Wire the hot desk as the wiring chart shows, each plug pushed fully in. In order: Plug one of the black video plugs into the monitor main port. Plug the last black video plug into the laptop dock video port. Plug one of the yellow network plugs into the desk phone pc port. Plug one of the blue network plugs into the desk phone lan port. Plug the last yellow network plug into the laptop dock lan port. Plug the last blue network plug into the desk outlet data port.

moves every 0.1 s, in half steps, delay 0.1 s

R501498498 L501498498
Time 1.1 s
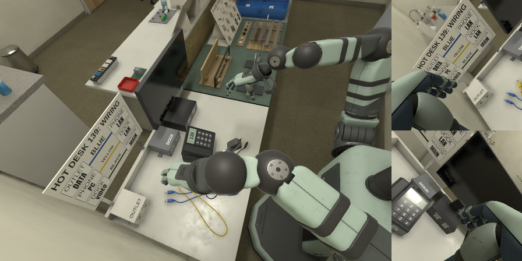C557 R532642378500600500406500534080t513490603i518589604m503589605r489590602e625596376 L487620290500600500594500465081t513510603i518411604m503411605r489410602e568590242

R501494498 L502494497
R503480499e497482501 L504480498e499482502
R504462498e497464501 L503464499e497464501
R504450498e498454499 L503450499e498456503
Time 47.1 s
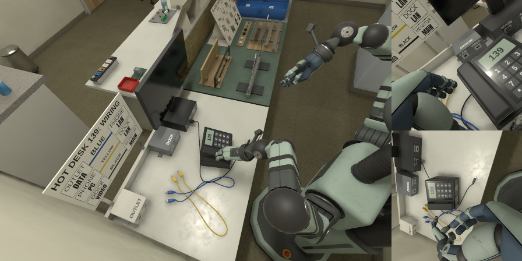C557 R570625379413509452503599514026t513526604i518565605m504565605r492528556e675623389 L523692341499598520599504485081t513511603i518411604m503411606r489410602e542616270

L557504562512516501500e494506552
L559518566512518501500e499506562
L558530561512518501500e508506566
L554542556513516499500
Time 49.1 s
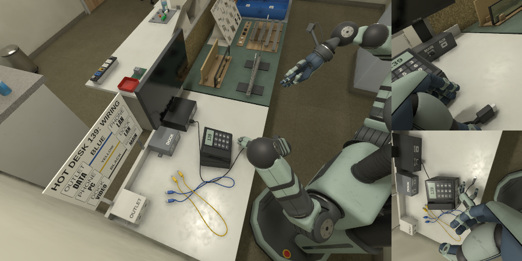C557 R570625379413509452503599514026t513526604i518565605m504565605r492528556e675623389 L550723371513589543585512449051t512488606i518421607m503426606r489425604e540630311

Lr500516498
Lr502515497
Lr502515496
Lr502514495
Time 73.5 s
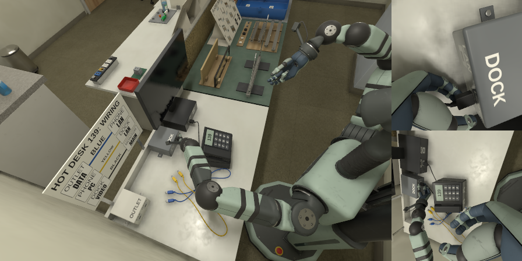C557 R559625382413509452503599514026t513526604i518565605m504565605r492528556e665623393 L461724383471529591499405530029t513477605i517435605m506436606r492472556e499659290

L501498498m498500500
Lm499500500
Li500501500
hold
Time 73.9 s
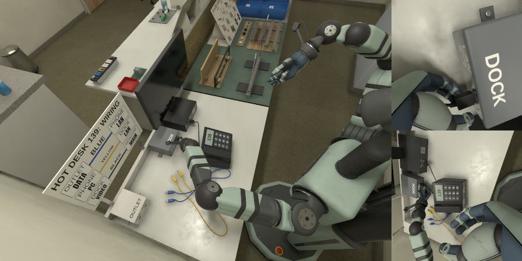C557 R559625382413509452503599514026t513526604i518565605m504565605r492528556e665623393 L461724383471529591499405530026t513474604i518435605m504436606r492472556e499659290

L502498494
L502494472
L503484453500502500500
L504448455496516499500i500501500
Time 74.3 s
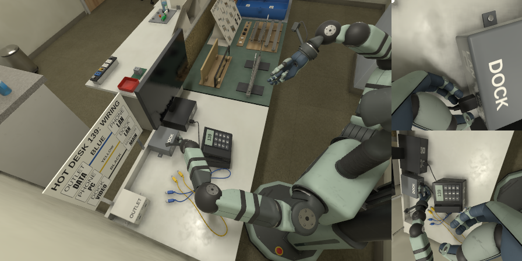C557 R559625383413509452503599514026t513526604i518565605m504565605r492528556e665623393 L461723381471529591499405530026t513474604i518435605m504436605r492472556e499659287

L507414468493530500500
L516402477491534499500
L529404479490536500500
L545408477490536500500
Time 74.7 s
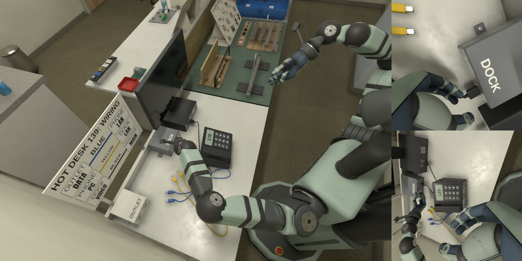C557 R559625382413509452503599514026t513526604i518565605m504565605r492528556e665623393 L464706373490534593505406535025t513474604i518436605m504436605r492472556e501651279

L556414475490534500500
L565422472492532502500
L574428473492532502500
L581436473492532502500
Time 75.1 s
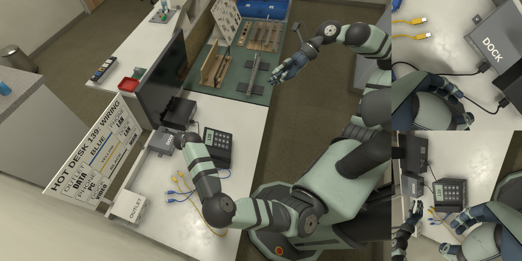C557 R559625382413509452503599514026t513526604i518565605m504565605r492528556e665623393 L477689367513540590516409538025t513474604i518436605m504436605r492472556e506641275

L583442474493530503500
L586446473493528503500
L588450473493528503500e523474484
L591454472493526503500e522478486
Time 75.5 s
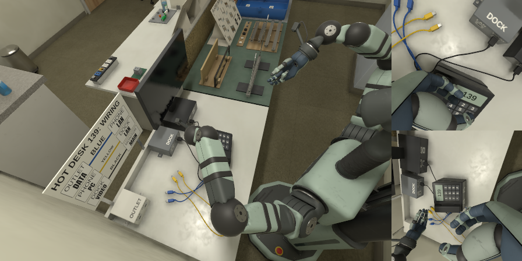C557 R559625382413509452503599514026t513526604i518565605m504565605r492528556e665623393 L493678362529545584525411539025t513474604i518436605m504436605r492472556e512633270

L593456473493526503500
L593458473493526503500
L594460475493526503500
L596462473495526504500
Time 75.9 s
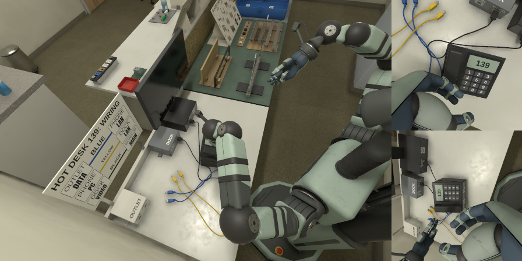C557 R559625382413509452503599514026t513526604i518565605m504565605r492528556e665623393 L516668355545551574535414537025t513474604i518436605m504436605r492472556e517628266

L596464473495528504500
L596464473494528506500
L596466473494530506500
L597468474494532506500
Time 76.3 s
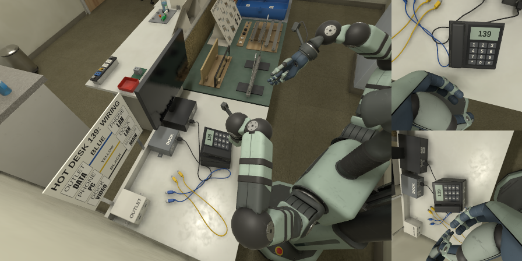C557 R559625382413509452503599514026t513526604i518565605m504565605r492528556e665623393 L536660350556555561546417533025t513474604i518436605m504436605r492472556e524623263

L596468476494532506500e525478512
L589470476493534507500e523480520
L579474479493536507500
L569478484496536507500
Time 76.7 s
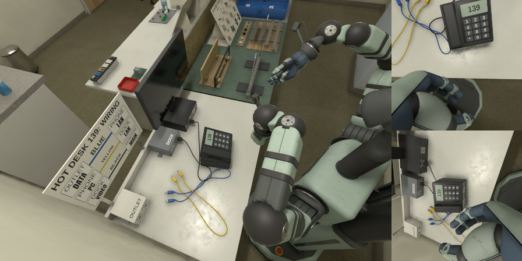C557 R559625382413509452503599514026t513526604i518565605m504565605r492528556e665623393 L557654344566561543557422524025t513474604i518436605m504436605r492472556e530618265

L555480486497536508500
L541484489496536509500
L529490493496534509500e535480524
L516494498498528506500e521488526
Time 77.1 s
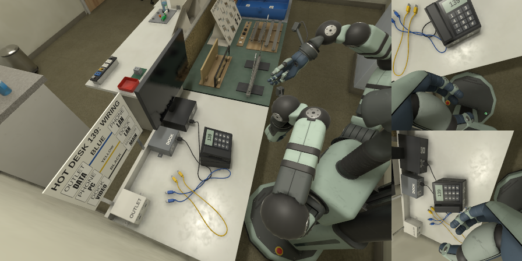C557 R559625382413509452503599514026t513526604i518565605m504565605r492528556e665623393 L568651341571567522567426510025t513474604i518436605m504436605r492472556e539612267

L507498500498520503500e514492522
L501498498499510502500
hold
hold
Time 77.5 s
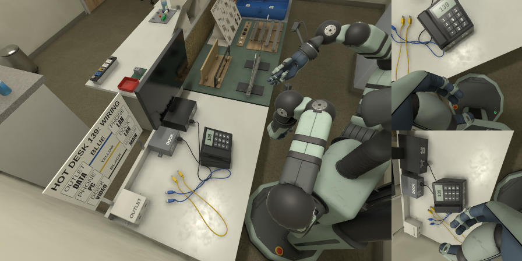C557 R559625383413509452503599514026t513526604i518565605m504565605r492528556e665623393 L569650341571569512569428503025t513474604i518436605m504436605r492472556e542610271

hold
L501500498
hold
R501496498 L501498498
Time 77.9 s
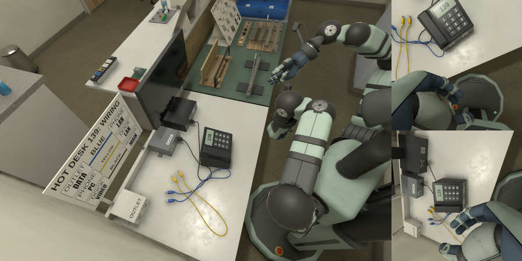C557 R559625383413509452503599514026t513526604i518565605m504565605r492528556e665623393 L569650341571569513569428503025t513474604i518436605m504436605r492472556e542610271

R501490498e499490502 L499490497e501490503
R499480497e499478502 L499480497e499478504
R501468496e499468502 L501468498e498468503
R502460497e500460500 L502460497e503460502
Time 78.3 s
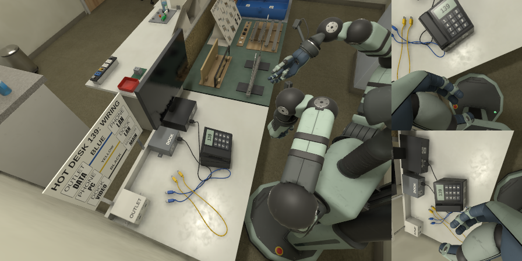C557 R559622383413509452503599514026t513526604i518565605m504565605r492528556e665621393 L569647341571569513569428503025t513474604i518436605m504436605r492472556e542608271

R501450498e497456498 L502452497e512454501
R501448498e495454497 L501450498e514454505
R501454496e497458498 L501454498e507456504
R499460497e499460502 L499458497e501460503
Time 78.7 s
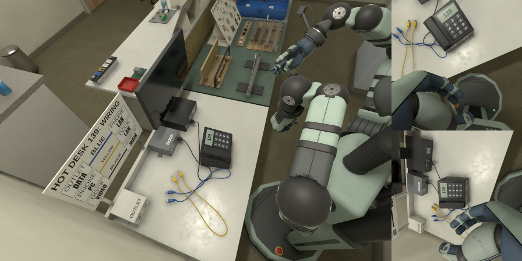C557 R560611383413509452503599514026t513526604i518565605m504565605r492528556e664612392 L569637341571569513569428503025t513474604i518436605m504436605r492472556e544599272

R499460497e499460502 L499460497e501460503
R501460498e499460502 L499462497500502500500e499460502
R502460497e500460500 L502460497e501460503
R502460497e500460500 L502460497e499460502
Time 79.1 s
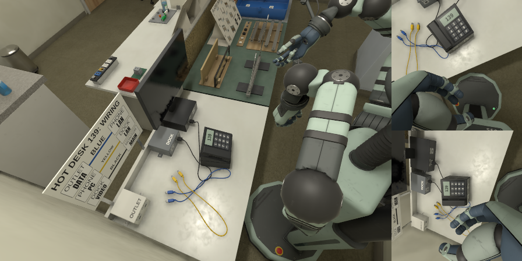C557 R559603383413509452503599514026t513526604i518565605m504565605r492528556e664603392 L569629341571569512569428502025t513474604i518436605m504436605r492472556e544590272

R502462497e499462502 L501462498e497460501
R499458497e499460502 L499460497e499460502
R499456497e498458499 L499456497e501458503
R499460497e499458502 L501460498e500458500
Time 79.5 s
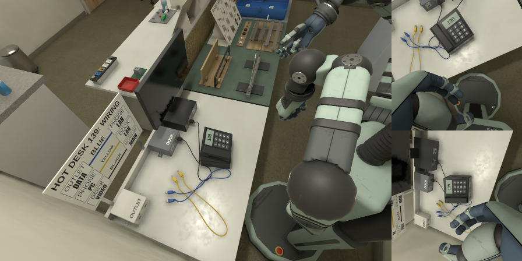C557 R559594383413509452503599514026t513526604i518565605m504565605r492528556e664594392 L569620341571569512569428502025t513474604i518436605m504436605r492472556e544582272

R502460497e499460502 L502460497e498458499
R502456497e500458500 L502456497e501458503
R501456498e498458499 L501456498e501458503
R499458497e497458501 L501460498e499458502
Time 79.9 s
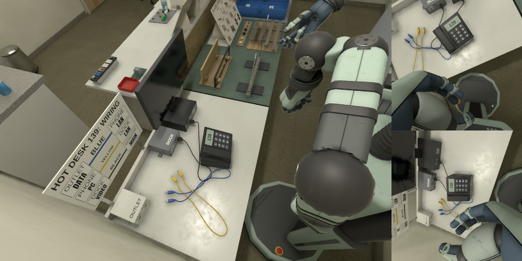C557 R560585383413509452503599514026t513526604i518565605m504565605r492528556e664585392 L569610341571569512569428502025t513474604i518436605m504436605r492472556e544573272

R499458497e499460502 L499458497e499458502
R501458496e499458502 L499458497e498458499
R502460497e501460503 L502460497e498458499
R502464497e501462503 L502464497e493462500
